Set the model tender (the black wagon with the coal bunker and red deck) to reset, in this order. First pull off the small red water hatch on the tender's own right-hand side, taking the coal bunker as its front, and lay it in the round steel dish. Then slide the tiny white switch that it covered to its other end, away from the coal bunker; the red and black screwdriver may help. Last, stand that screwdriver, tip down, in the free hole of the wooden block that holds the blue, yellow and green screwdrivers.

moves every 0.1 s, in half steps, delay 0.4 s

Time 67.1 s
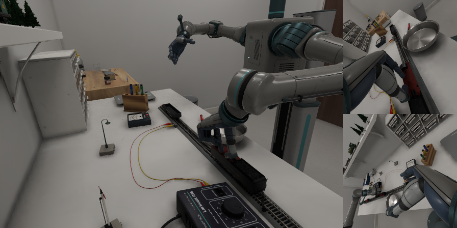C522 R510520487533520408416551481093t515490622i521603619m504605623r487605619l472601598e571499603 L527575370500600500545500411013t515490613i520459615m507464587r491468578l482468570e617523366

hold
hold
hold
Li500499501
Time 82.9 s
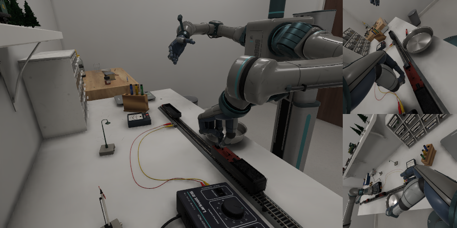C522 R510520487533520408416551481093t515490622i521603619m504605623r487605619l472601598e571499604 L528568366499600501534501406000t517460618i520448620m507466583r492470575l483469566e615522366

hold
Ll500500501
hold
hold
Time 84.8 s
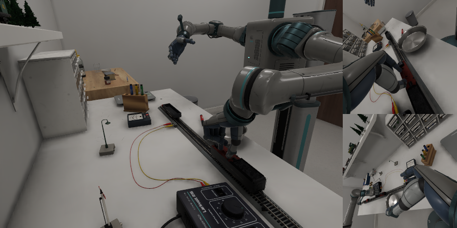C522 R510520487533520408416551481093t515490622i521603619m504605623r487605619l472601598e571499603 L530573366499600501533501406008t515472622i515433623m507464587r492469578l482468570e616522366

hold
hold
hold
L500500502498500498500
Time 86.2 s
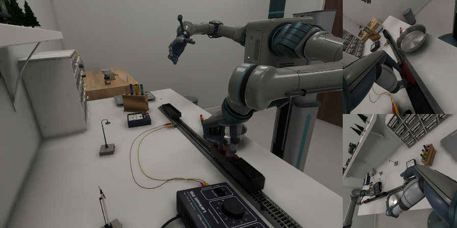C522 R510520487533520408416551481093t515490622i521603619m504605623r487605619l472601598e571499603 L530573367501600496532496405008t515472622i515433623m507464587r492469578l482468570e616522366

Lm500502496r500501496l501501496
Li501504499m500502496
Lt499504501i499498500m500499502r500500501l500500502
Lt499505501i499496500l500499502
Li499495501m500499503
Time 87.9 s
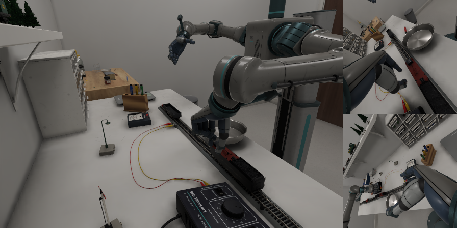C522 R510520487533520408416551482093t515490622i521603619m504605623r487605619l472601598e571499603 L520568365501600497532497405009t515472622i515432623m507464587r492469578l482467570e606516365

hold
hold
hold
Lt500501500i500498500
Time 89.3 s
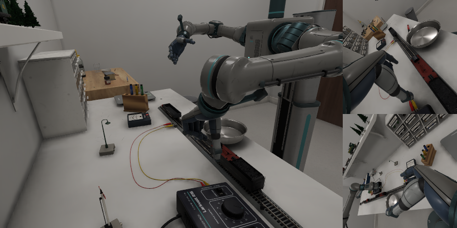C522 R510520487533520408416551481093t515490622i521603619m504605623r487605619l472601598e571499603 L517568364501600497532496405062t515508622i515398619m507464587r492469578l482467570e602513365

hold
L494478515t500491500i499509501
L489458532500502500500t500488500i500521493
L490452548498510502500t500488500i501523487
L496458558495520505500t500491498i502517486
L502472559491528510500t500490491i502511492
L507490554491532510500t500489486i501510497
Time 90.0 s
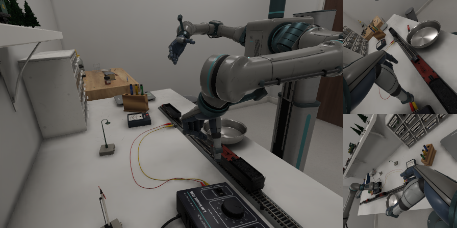C522 R510520487533520408416551482093t515490622i521603619m504605623r487605619l472601598e571499603 L516565367501600497532496405058t515506622i515401619m507464587r492469578l482467570e602513365

L511496551491536510500t501489487i501506500
L510498549491536510500t501488490i500505500
L511498551491536510500t502489494i501504500
L511496551491536510500t501489497
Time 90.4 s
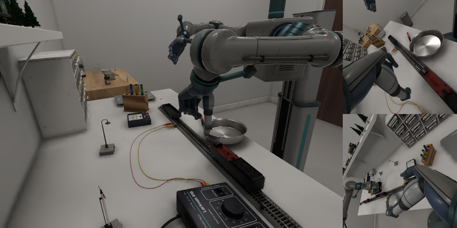C522 R510520487533520408416551481093t515490622i521603619m504605623r487605619l472601598e571499603 L516557379495600492516493402033t515492617i517424606m507464587r492469578l482467570e602513365

L511496551491534510500t500497499i501506498m500500499r500500499l501500500
L508496549491534510500t500497500i500501500m499500500r499500500l500500501
L508496549491536510500
L511498551491536510500t501499499i500501500
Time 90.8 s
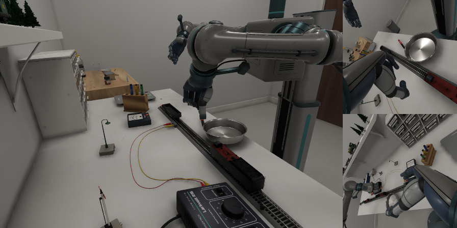C522 R510520487533520408416551481093t515490622i521603619m504605623r487605619l472601598e571499603 L517557389485598488489486402015t517478605i517431606m507464587r492469578l482467570e602512365

L511498551491534510500t501494497i501507497m500501498r500501497l501500498
L511500551493534507500t501498500i500499500m500499500r500500499l501500500
L508504549494536503500m500499501
L508508549496538499500t500502501
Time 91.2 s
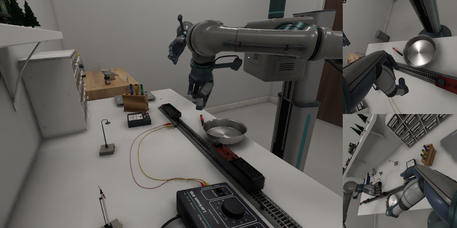C522 R510520487533520408416551481093t515490622i521603619m504605623r487605619l472601598e571499603 L519556400474596486465477409010t517474605i518433605m506464586r491469579l481468571e601511365

L507514552497536492500
L506518550496534489500
L506520550498536486500
L506520548500536486500
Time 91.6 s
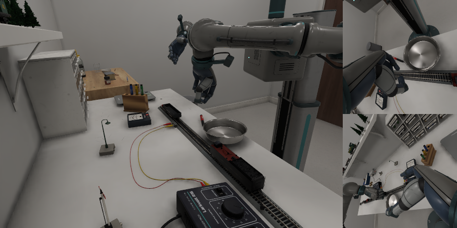C522 R510520487533520408416551481093t515490622i521603619m504605623r487605619l472601598e571499603 L521556412466594489443471423008t518471604i518434605m506464586r491469578l482468570e596507366

L506520548498534486500
L506520548498534486500
L505520550498534486500
L505522550498534486500
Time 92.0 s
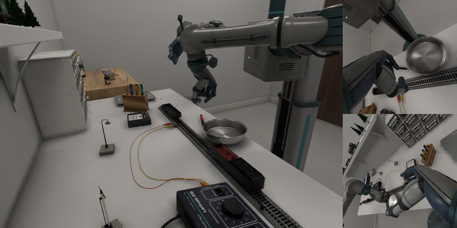C522 R510520487533520408416551481093t515490622i521603619m504605623r487605619l472601598e571499603 L523560423473596496422475443009t518472604i518433605m506463587r491469578l482468570e584499370

L506522550498534486500
L506520550500534486500
L506520548500534486500e442498551
L506520546498532486500e446502552
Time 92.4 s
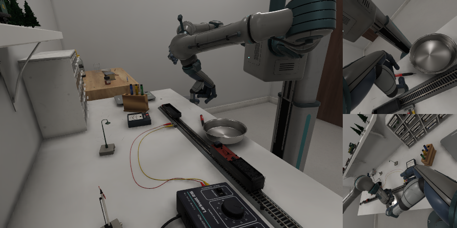C522 R510520487533520408416551482093t515490622i521603619m504605623r487605619l472601598e571499603 L524565434482598499408483465009t518472604i518433605m506463587r491469578l482468570e570494378

L505518540498528488500
L504520534498522490500
L502528522499514494500
L501536508500506498500
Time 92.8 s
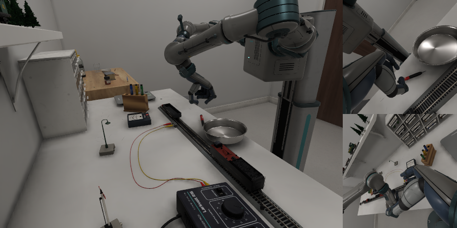C522 R510520487533520408416551482093t515490622i521603619m504605623r487605619l472601598e571499603 L526570444494600501401494491009t518472604i518433605m506463587r491469578l482468570e557493389

L500524500
L500508500
hold
hold
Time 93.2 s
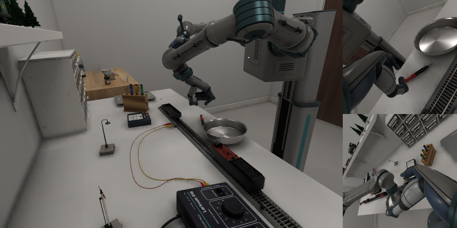C522 R510520487533520408416551481093t515490622i521603619m504605623r487605619l472601598e571499603 L527575450500600500400500505009t518472604i518433605m506463587r491469578l482468570e551495396

hold
hold
L502518500
L504536499
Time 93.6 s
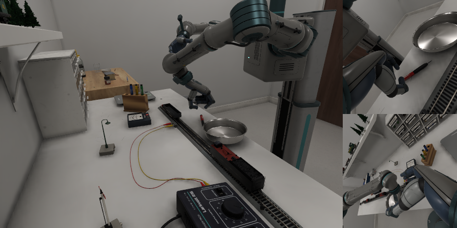C522 R510520487533520408416551481093t515490622i521603619m504605623r487605619l472601598e571499603 L527577450500600500400500505009t518472604i518433605m506463587r491469578l482468570e550495396

L502542500
L502536500
L504526499
L502520500
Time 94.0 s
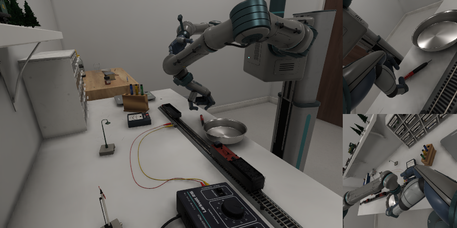C522 R510520487533520408416551481093t515490622i521603619m504605623r487605619l472601598e571499603 L528581450500600500400500505009t518472604i518433605m506463587r491469578l482468570e550497396

hold
hold
L500500500
hold
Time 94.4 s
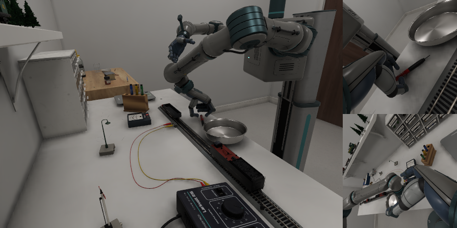C522 R510520487533520408416551481093t515490622i521603619m504605623r487605619l472601598e571499603 L528587450500600500400500505009t518472604i518433605m506463587r491469578l482468570e549500397

hold
L500504500
L500508500
L500510500
L500510500
L500508500
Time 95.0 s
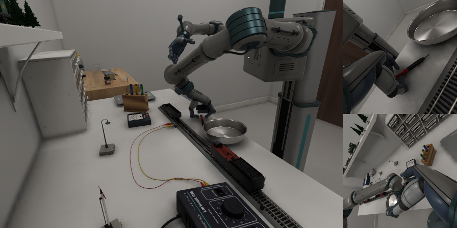C522 R510520487533520408416551481093t515490622i521603619m504605623r487605619l472601598e571499603 L528588450500600500400500505009t518472604i518433605m506463587r491469578l482468570e548501397

L500508500
L500500500
Li499499501
hold
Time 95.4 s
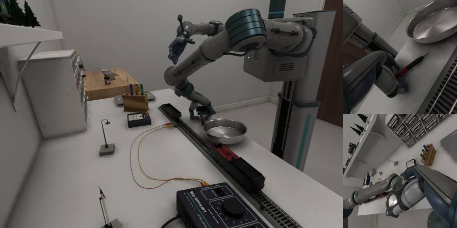C522 R510520487533520408416551481093t515490622i521603619m504605623r487605619l472601598e571499603 L528590450500600500400500505009t518472604i518433605m506463587r491469578l482468570e548502397

hold
hold
hold
Lt500495500i501504500
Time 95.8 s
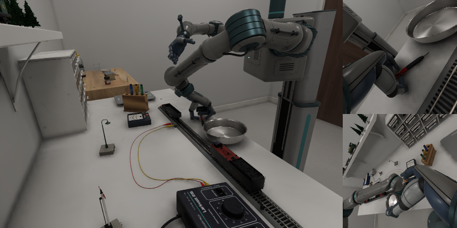C522 R510520487533520408416551481093t515490622i521603619m504605623r487605619l472601598e571499603 L528590450500600500400500505009t518472604i518433605m506463587r491469578l482468570e548502397

hold
Li501505500
Li500505499
Li500505499
Lt500501500i501505499
Lt500504500i501505499
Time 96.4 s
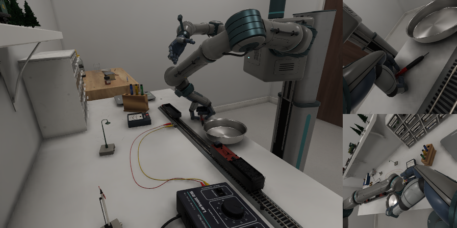C522 R510520487533520408416551481093t515490622i521603619m504605623r487605619l472601598e571499603 L528590450500600500400500505004t518468604i519436605m506463587r491469578l482468570e548502397

Li501505499
Li501505499
Lt500497499i500501499
L500502500t500493498i500503498m500501497r500501497l501500498
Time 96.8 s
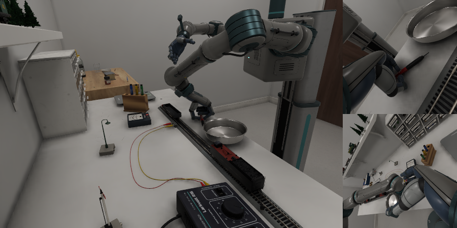C522 R510520487533520408416551481093t515490622i521603619m504605623r487605619l472601598e571499603 L528590450500600500400500505000t518468604i519442604m506463587r491469578l482468570e548502397

L500504500t501490497i501505496m501502496r501501496l502501496
Lm501502496
Lt500495498i501507496m500502496r500501496l502501496
L500504498i501507496m500502496r500501496l501501496
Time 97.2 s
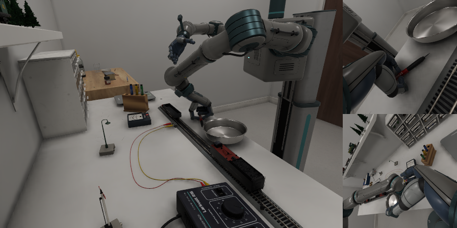C522 R510520487533520408416551481093t515490622i521603619m504605623r487605619l472601598e571499603 L528590450500600500400500505000t518469604i520445603m506463587r491469578l482468570e548502397

L500504498i501507496m500502496r500501496
Lt500497497m500501496r500501496l501501496
Lm500501496r500501496l501500496
Lm500501496r500501496
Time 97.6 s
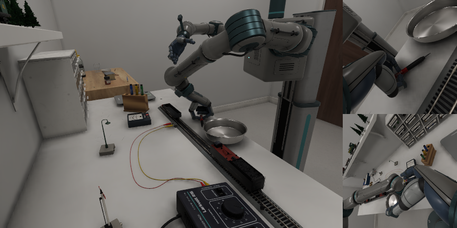C522 R510520487533520408416551481093t515490622i521603619m504605623r487605619l472601598e571499603 L528590451500600500400500505000t518464604i519444603m507466582r492470574l483469565e548502397

Lm500501496r500501496
Lm500501496r500500496l500499498
L500500500e497486509
L500500500500502500500m500500497r500500497e492468524
Le492452534
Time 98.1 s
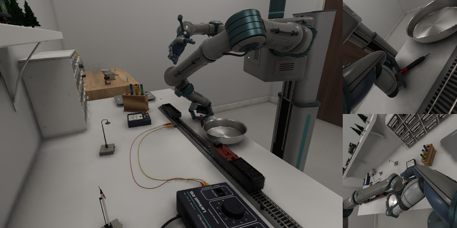C522 R510520487533520408416551481093t515490622i521603619m504605623r487605619l472601598e571499603 L528590451500600500400500505000t518464604i521444603m507468575r492472568l484470559e548502397

Lm500499498r500500497e491448542
Le494448546
Le495450552
Le495454556
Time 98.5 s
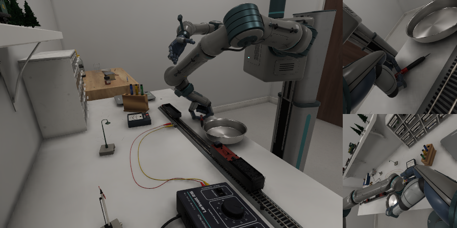C522 R510520487533520408416551481093t515490622i521603619m504605623r487605619l472601598e571499603 L528590450500600500400500506000t518464604i521444603m507468572r492472566l483469557e547495402

L498496500e498462547
L500484500e505476517
L502466500i501508495m500500499
L500442498
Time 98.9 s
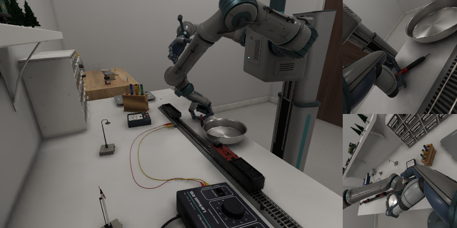C522 R510520487533520408416551481093t515490622i521603619m504605623r487605619l472601598e571499603 L528590450500600500400500506000t518464604i521444603m507468570r492472565l483469557e546484413

L499428494500502500500
L501424482502508500500
L500428464506514499500
L498440441508520499500
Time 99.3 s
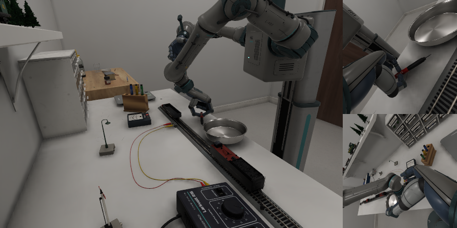C522 R510520487533520408416551481093t515490622i521603619m504605623r487605619l472601598e571499603 L528582450500600500400500506000t518465605i524445603m507468570r492472565l483469557e549478414

L497456425510526500500
L496462419512528500500e543476468
L498466419512530498500
L498466419510530498500t501496495i496507495
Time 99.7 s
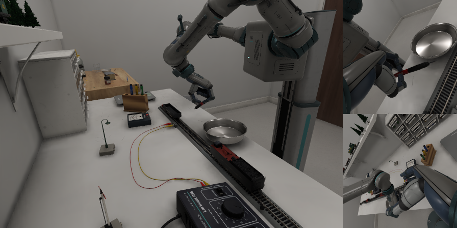C522 R510520487533520408416551481093t515490622i521603619m504605623r487605619l472601598e571499604 L528568445500600504401499513000t518465605i525445603m507468570r492472565l483469557e555471410

L500468419510530500500
L508472417512532500500
L517478420512532500500i501506497
L523486423512534500500
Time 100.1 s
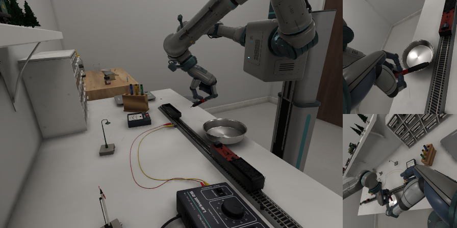C522 R510520487533520408416551481093t515490622i521603619m504605623r487605619l472601598e571499604 L528559426502599515407497536000t518465605i523445603m507468570r492472565l483469557e567465400

L528492428512534500500
L535498433512534498500i502507496e549484490
L541502434512534498500e552484493
L544506438512534498500e540462530
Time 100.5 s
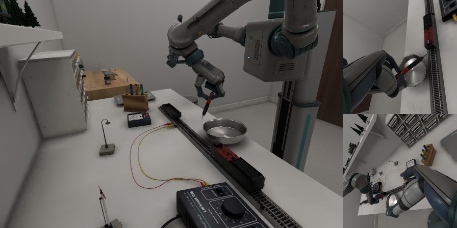C522 R510520487533520408416551481093t515490622i521603619m504605623r487605619l472601598e571499604 L531554409506597524418491557000t519465605i519444603m507468569r492472565l483469557e579462393

L544506438514534500500e513430589
L540502440512532500500e496432608
L539500441511532502500e496458584
L542502438512532500500e501478553
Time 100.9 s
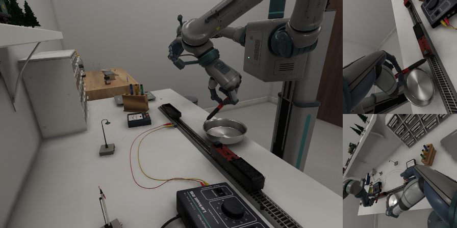C522 R510520487533520408416551481093t515490622i521603619m504605623r487605619l472601598e571499604 L540554395514594532435484575000t520464604i522444603m507468569r492472565l483469557e590458393

L542506438512532500500e500488533
L536514449512528500500e493494517
L528524463508522501500e481500509
L514534477504514499500e469508507
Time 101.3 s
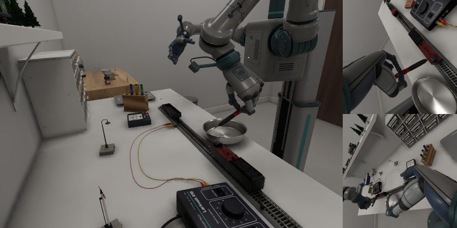C522 R510520487533520408416551481093t515490622i521603619m504605623r487605619l472601598e571499603 L550554382522590538455475586000t520464604i522444603m507468569r492472565l483469557e589447411

L507540491e464512504
L502534498e471512499
L500524500e483508497
L500512500
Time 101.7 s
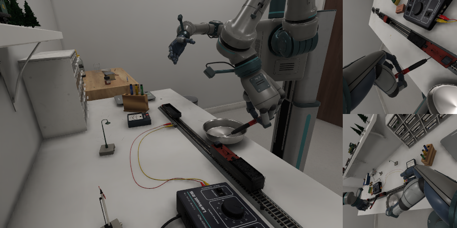C522 R510520487533520408416551481093t515490622i521603619m504605623r487605619l472601598e571499604 L556559374528587540470468590000t520464604i522444603m507468569r492472565l483469557e585448414

L500504500
hold
hold
L501502504499494504500
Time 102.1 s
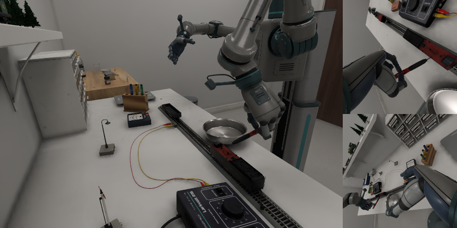C522 R510520487533520408416551481093t515490622i521603619m504605623r487605619l472601598e571499603 L556565373529587540470469590000t520464604i522444603m507468569r492472565l483469557e581450413

L501504508499486506500
L503506508499482506500
L503508508499484506500
L501508508499484508500
L499508508497484509500
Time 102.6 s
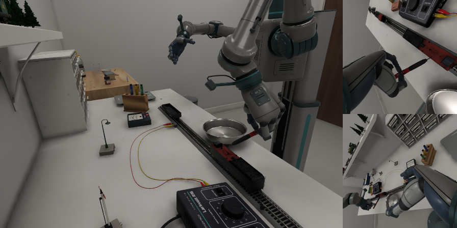C522 R510520487533520408416551481093t515490622i521603619m504605623r487605619l472601598e571499603 L556565374526588540468469589000t520464604i522444603m507468569r492472565l483469557e582449413

L499508508497484507500
L499508508499484506500
L501506506
hold
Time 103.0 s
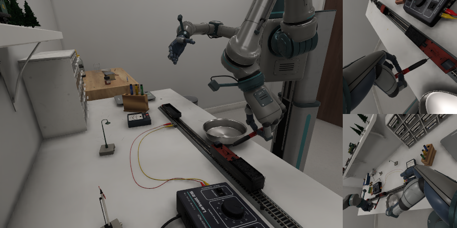C522 R510520487533520408416551481093t515490622i521603619m504605623r487605619l472601598e571499603 L556567376517589542459467585000t520464604i522444603m507468569r492472565l483469557e583449412

hold
hold
hold
L500502500
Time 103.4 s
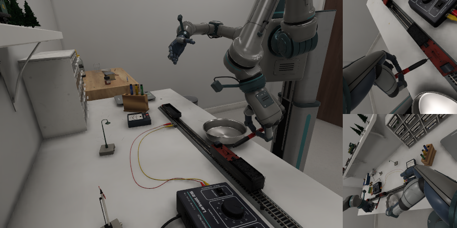C522 R510520487533520408416551481093t515490622i521603619m504605623r487605619l472601598e571499603 L556569377509590542452466581000t520464604i522444603m507468569r492472565l483469557e584449412

L500504500
L500504500
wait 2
L500502500
hold
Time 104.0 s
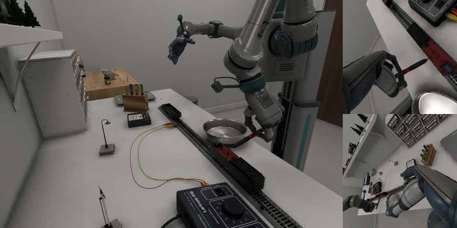C522 R510520487533520408416551481093t515490622i521603619m504605623r487605619l472601598e571499603 L556569377509590542452466581000t520464604i522444603m507468569r492472565l483469557e583449412

hold
hold
hold
L500502500
L500504500
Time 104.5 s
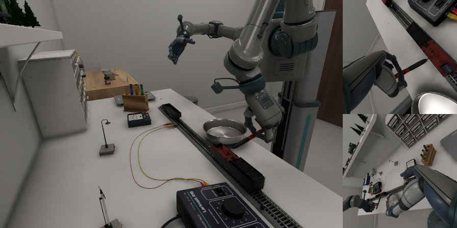C522 R510520487533520408416551481093t515490622i521603619m504605623r487605619l472601598e571499603 L556570377509590542452466581000t520464604i522444603m507468569r492472565l483469557e583449411

hold
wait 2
L498498500
hold
L496498499e495500505
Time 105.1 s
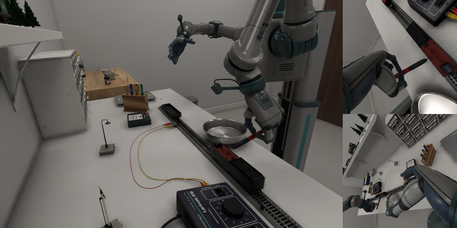C522 R510520487533520408416551481093t515490622i521603619m504605623r487605619l472601598e571499603 L556570377509590542452466581000t520464604i522444603m507468569r492472565l483469557e583450411

L493500497
L491500497
L491502497
L493502497
L495500497
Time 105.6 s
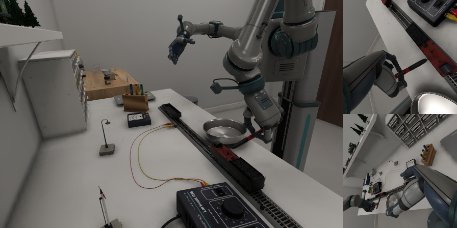C522 R510520487533520408416551481093t515490622i521603619m504605623r487605619l472601598e571499603 L555570377509590542452466581000t520464604i522444603m507468569r492472565l483469557e582450412

L495500497
L496500499
L496500499
hold
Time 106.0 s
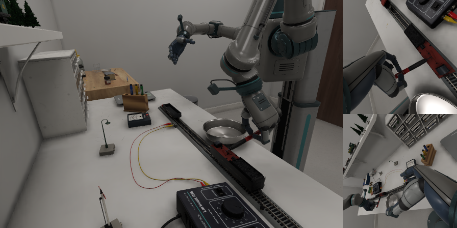C522 R510520487533520408416551481093t515490622i521603619m504605623r487605619l472601598e571499603 L553570376509590542452467581000t520464604i522444603m507468569r492472565l483469557e581450411

L498500498
L498500498
hold
hold
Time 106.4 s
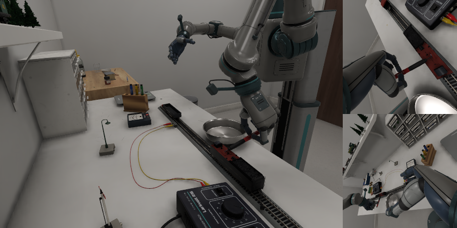C522 R510520487533520408416551481093t515490622i521603619m504605623r487605619l472601598e571499603 L553570376509590542452466581000t520464604i522444603m507468569r492472565l483469557e581451411

hold
hold
hold
L498498502
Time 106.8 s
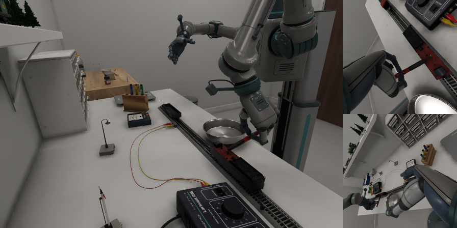C522 R510520487533520408416551481093t515490622i521603619m504605623r487605619l472601598e571499603 L552570376509590542452466581000t520464604i522444603m507468569r492472565l483469557e580451410

hold
hold
L498500502
hold
L498500500
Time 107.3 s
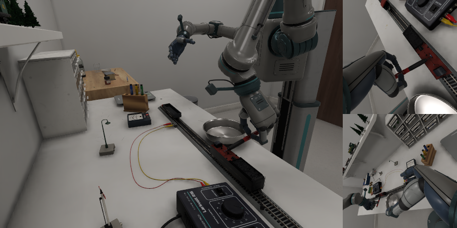C522 R510520487533520408416551481093t515490622i521603619m504605623r487605619l472601598e571499603 L552570376509590542452467581000t520464604i522444603m507468569r492472565l483469557e581451411

hold
hold
hold
hold
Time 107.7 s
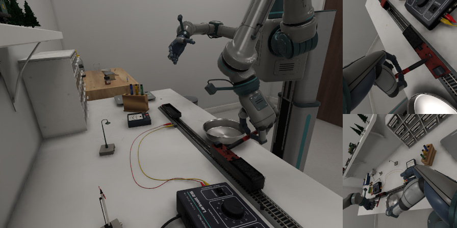C522 R510520487533520408416551481093t515490622i521603619m504605623r487605619l472601598e571499603 L552570376509590542452467581000t520464604i522444603m507468569r492472565l483469557e580451411

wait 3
L504498501
L511496502
L515494504
L517492507
L522488508
